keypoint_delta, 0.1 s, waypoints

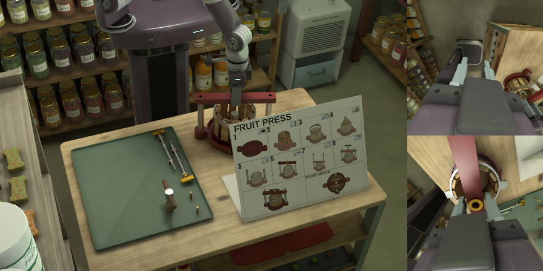R 107 1119 1340, 0 100 0, 3 0 -100, 45. L 286 1037 1753, -1 100 0, 20 0 -98, 36. Base. Camera 2173, 0 69 72, 100 -1 0

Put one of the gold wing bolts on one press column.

R500481500498499500500499500 L500500500500500499500500499 B500500500
